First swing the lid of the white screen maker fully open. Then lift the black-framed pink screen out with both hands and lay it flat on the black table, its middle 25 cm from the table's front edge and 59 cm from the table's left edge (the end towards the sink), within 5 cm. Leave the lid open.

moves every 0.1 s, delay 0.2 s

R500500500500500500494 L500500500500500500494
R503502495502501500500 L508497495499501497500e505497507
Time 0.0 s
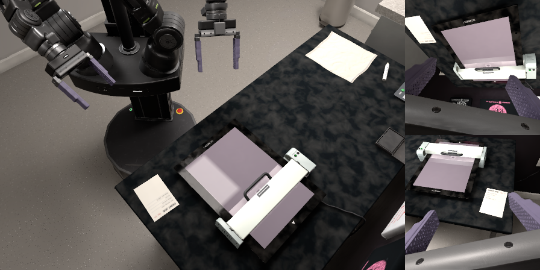C558 R421668390568560457456487411110e330605487 L511671420506580441598507519110e424607469

R506506487506503499486 L520493487498502493485e513492506
R511512479511505499500 L530491477497504489500e519489499
R514517473514506498482 L537491469497505486484e524487498
R516522474514506498500 L539493463497505484500e527486500
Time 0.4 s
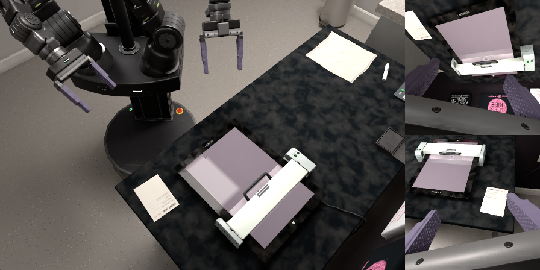C558 R422670386567562459453493412100e332603483 L516669416510578439599501516097e426605471

R517526479515507498490 L537497459497505484489e529487501
R516531489515507497500 L533502456498505484500e530488500
R514535500515506497490 L528508454499505483489e532489500
R514535505515506496500 L522514454499504483500e535490500
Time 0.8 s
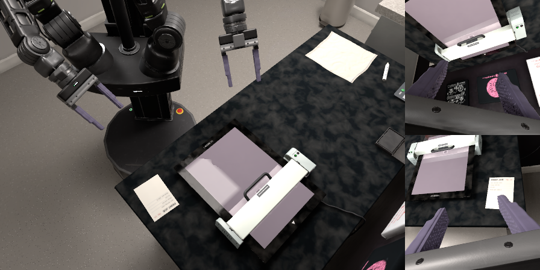C558 R430681376565569468445514418077e344598465 L533668399522573435597479508075e439599470

R515533504516505496491 L518520455500504483488e540492499
R515528501515504497500 L513524461502504485500
R514523497512504497500 L507524468502503487500
R514519495510503496490 L503522473502502488488
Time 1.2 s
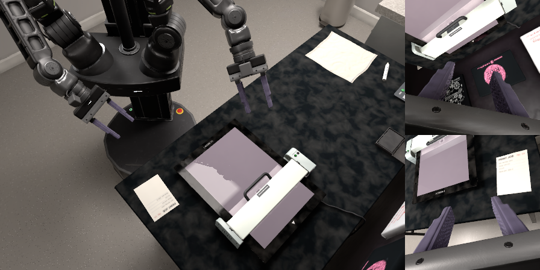C558 R436696377567572480440536429059e354598451 L543675379534567433590456501055e455595470

R511515496509502497500 L500520482503501490500
R507511498506502498500 L498518491503501493500e548506514
R506508499504501498500 L496515495502501495500e537507508
R506507499504501498500 L496513494502501495500
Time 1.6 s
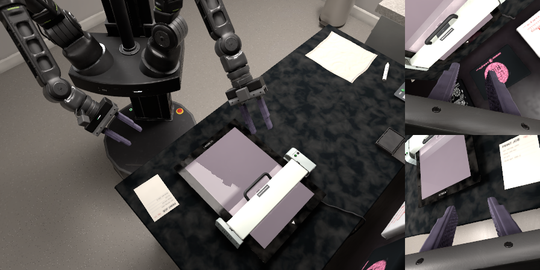C558 R442704374569571488439549438049e361601439 L544685369542564435582442496043e476594472

R505508498505501499500 L497512493502501494500
R505508498505501499500 L497512494502501495500
R507509497505501498491 L496514494502501494489
R512516495509502496500 L494525494505501490500
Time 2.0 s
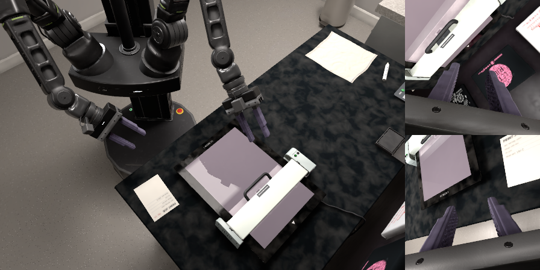C558 R445708373570571492439554443049e364604434 L543691366546562437577436493043e488597472

R518524493514503495488 L492535493509501486486
R521527491515503494500 L491538494511501485500
R522526490515503493500 L492536497511500485500
R521525490515503493500 L494531492511500486500
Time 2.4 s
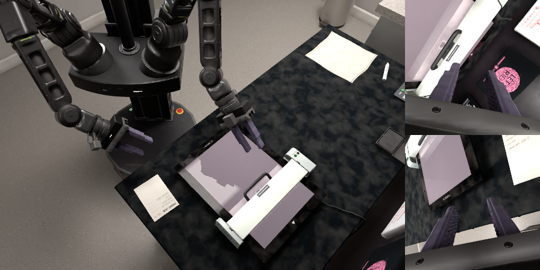C558 R452717371574567502441567455042e369610424 L541704362555560442565426485037e496600461

R520525490515503493500 L497529485512499486500
R520524490514502493500 L499528480513498487500
R518522489513502493500 L499526478513498488500
R514518491511502494500 L498520481510498490500
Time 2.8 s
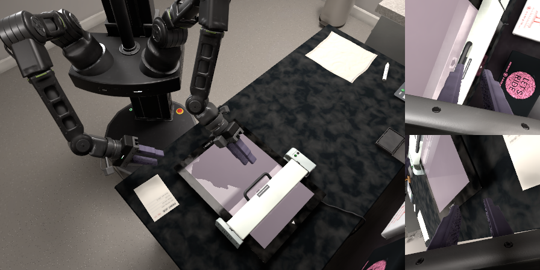C558 R461729366581558513447581475037e376626409 L539719357568557454549418470029e506610440

R510513493508501495500 L498513486507498492500
R505506497504501497500 L498506493504499496500
L499501499
hold
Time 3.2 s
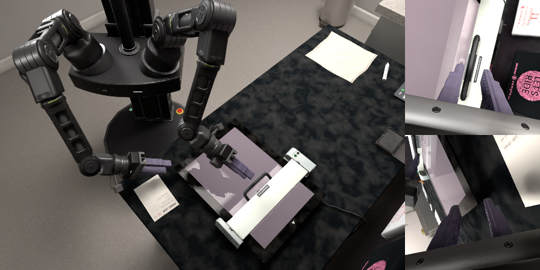C558 R467736362585548520453587488037e380642401 L539727349577553464539417460029e506623423

hold
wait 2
L499498501
R499498501 L498497501
hold
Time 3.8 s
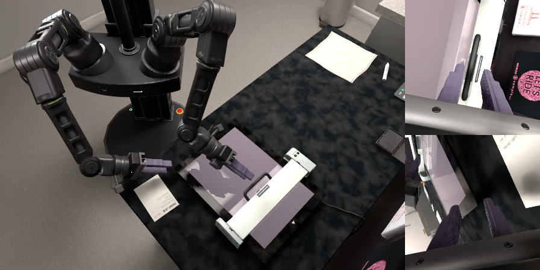C558 R467736362585548520453588489037e380643401 L539728349576553464539417459029e506624422

hold
hold
R508504503 L506503498
R517509505 L512507495
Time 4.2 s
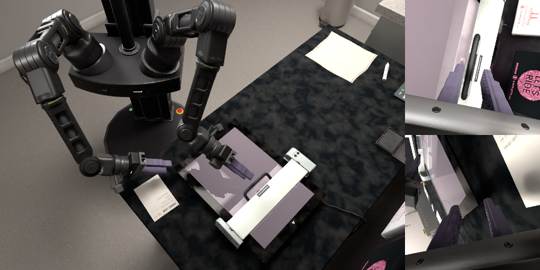C558 R467736362585548520453588489037e380643401 L539727349576553464539417459029e506624422

R523512506 L515509494
R523512506 L515509494
R520510506 L512508495
R516508505499500500492 L509505496
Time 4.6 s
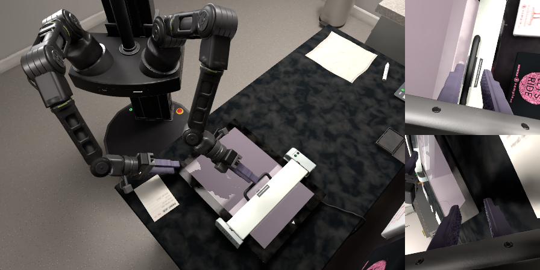C558 R475740364585548520453588489037e384646400 L544731347577553464539417459029e508626420

R508505503 L506498497
R502500501 L503493498
L502487498501500500500
R499499501 L503482497501500501500
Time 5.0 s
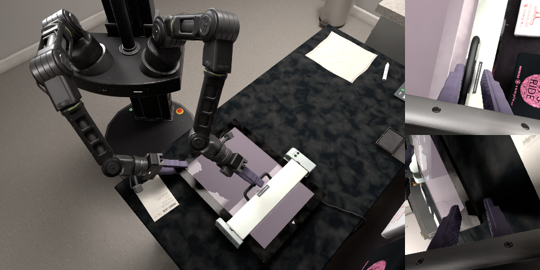C558 R481744365585548520453587488037e388650400 L548732345576553464539417459029e509629419

L505477494501500502500
L507476492502500502500
L509476490503500502500
L512476488503500502500
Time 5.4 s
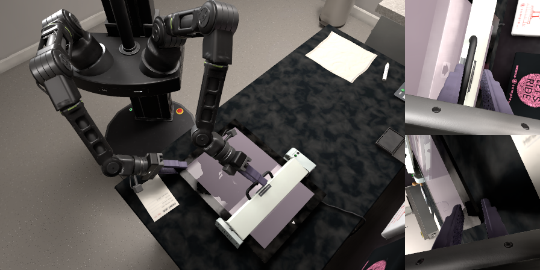C558 R481744365585548520453588488029e388650400 L550725343575557465541420457029e508625422

L514477485502500503500
L516479482502500503500
L518484481503500503500
L518488480503500503500
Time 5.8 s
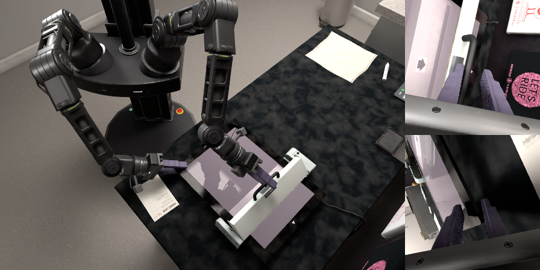C558 R481744365585548520453587488029e388650400 L555716337572561468544423453029e508621425

L519492480503500502500
L518495480503501502500
L516499482502501502500
L514501484501500502500
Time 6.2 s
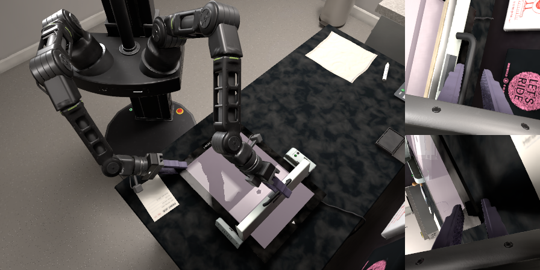C558 R481744365585548520453587488029e388650400 L564712328570566472548428449029e509625422

L512502487501500501500
L509502490501500501500
L504501495
hold
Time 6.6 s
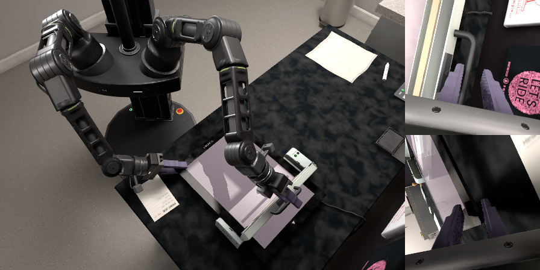C558 R481744365585548520453587488029e388650400 L570713321567569474550431447029e511633417

hold
L495495503
L489492507
L482485513499502500500
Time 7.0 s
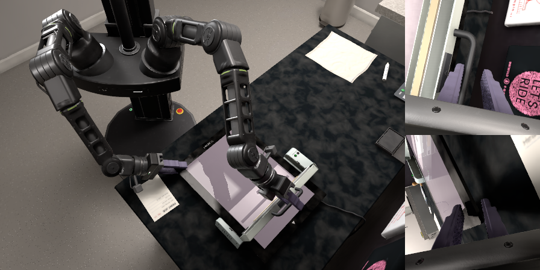C558 R481744365585548520453587488029e388650400 L571714320567570474550432447029e511635416

L479479520499505501500
L478475529497508502500
L479476537496511502500
L480479542496513503500
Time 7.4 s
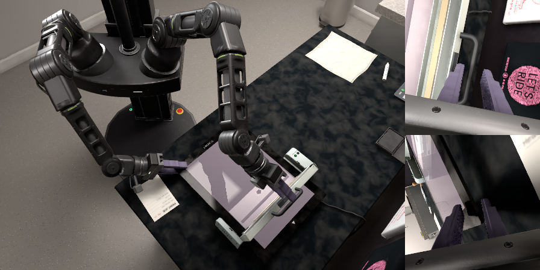C558 R481744365585548520453588488029e388650400 L563707326565569469548431446029e510626422

L481483545496514504500
L482485546496515504500
L483487547495515504500
L484488548495515503500
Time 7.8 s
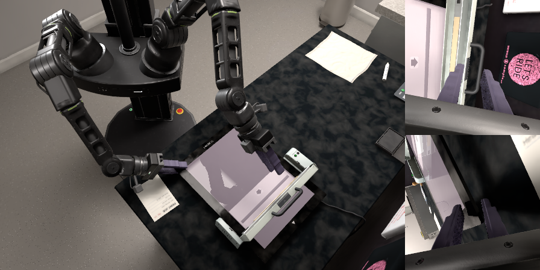C558 R481744365585548520453588488029e388650400 L555698344554569452539429442029e505608445

L486490547495515503503
L488494539496512503500
L490498531498509503500
L492500525498508502500
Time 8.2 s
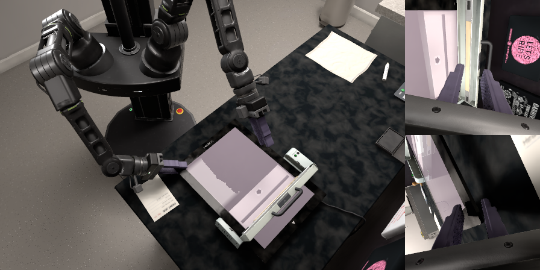C558 R481744365585548520453588488029e388650400 L549693364539566436529425440029e493598467

L493500525497508502500
L491499534497510502500e508513549
L489499545496513502500e502518559
L486502554495515503500e496524564
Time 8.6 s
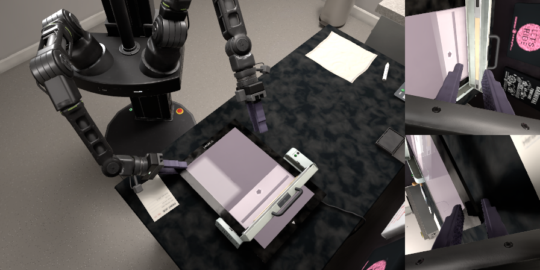C558 R481744365585548520453587488029e388651400 L545692375529565429523424440032e492599483

L485504553495515503503e490524553
L487507550496515502500
L489510549496514502500
L490515548496513502500
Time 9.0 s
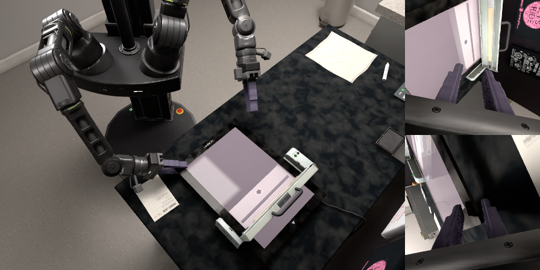C558 R481743365585548520453588488029e388650400 L539693397511560420513420442032e490609508

L491520546496513501500
L492527541496512500500
L493535535496510499503
L495542525497508498500
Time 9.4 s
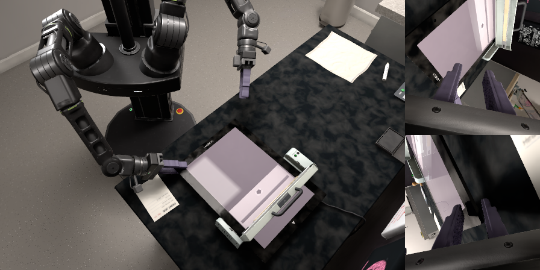C558 R481744365585548520453587488029e388651400 L535702417493554416504416446035e487618522

L497546516498506497500
L498547505498503497500
L499546498499501497500
L499538494500501497500
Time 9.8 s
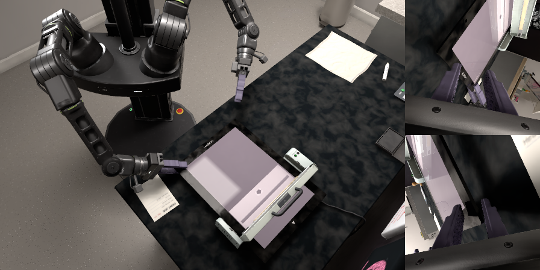C558 R481744365585548520453587488029e388650400 L533721426485549414496413452038e495631529

L499529493500500497500
L500517496
L500505499
hold
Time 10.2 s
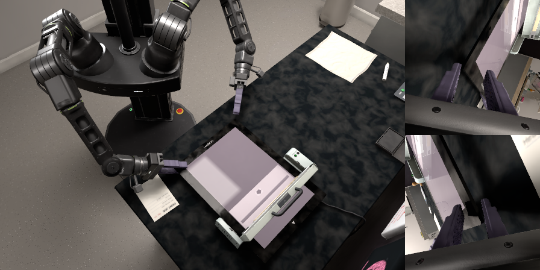C558 R481744365585548520453587488029e388650400 L532737423486547413492412454038e504646532

hold
L498503493
L496507485
L495510481501501500500
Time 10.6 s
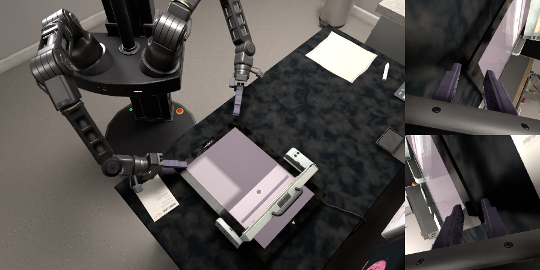C558 R481743365585548520453587488029e388650400 L533737423487548413492412453038e505647532

L496510480
L496509482
L496507486
L498504493
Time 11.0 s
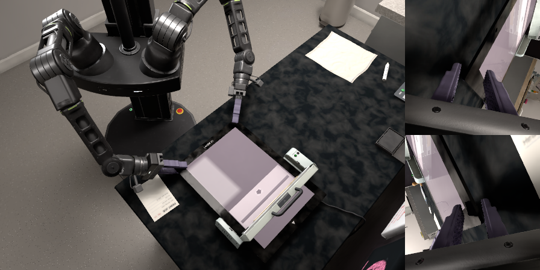C558 R481744365585548520453587488029e388650400 L531742414485548414492413452038e511652530

hold
L499499501
R499499501500500500470 L499499501500500500462
hold
hold
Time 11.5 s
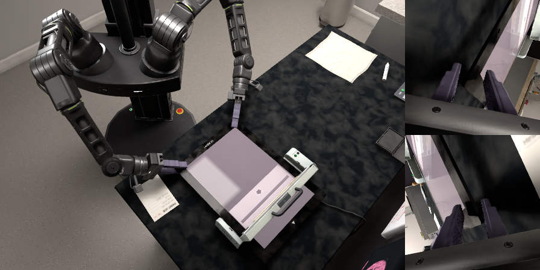C558 R481744365585548520453587488029e388650400 L531744411486549414492413452038e514655528

hold
hold
hold
hold
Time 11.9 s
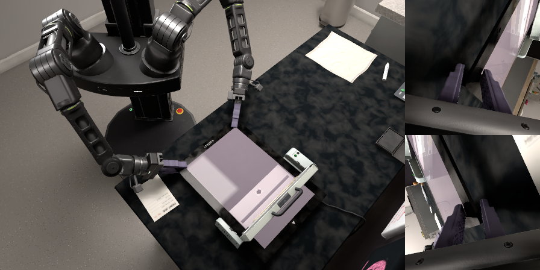C558 R481743365586547520454588488025e388650400 L531744411486548414492413452028e514655528

hold
R499501501500500505500 L499501501
R499497501502500503500 L499496501502499501500
R498491502504500500500 L499490503500499503500
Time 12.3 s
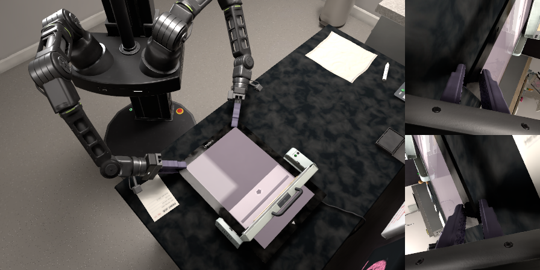C558 R481743365588544520458590489023e386652399 L531743411485544412492410456025e513658530

R496487505506501497500 L497486505497499505500
R493485507507501494500 L495484507494499505500
R492484509506501493500 L493483509493499505500
R491485510506501492500 L492483510492499505500e487501508
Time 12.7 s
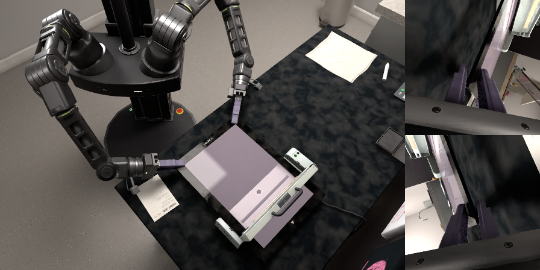C558 R480737366592532523467595497016e383654398 L530738412483533407499406467017e510662533

R489484512506501491500 L490483511492499505500e487499507
R486484515506501492500 L487483514492499505500e488492506
R479487522503500496500 L480486521496499503500e486476505
R473490528501499500500e482476504 L475489528500499501500e484463503
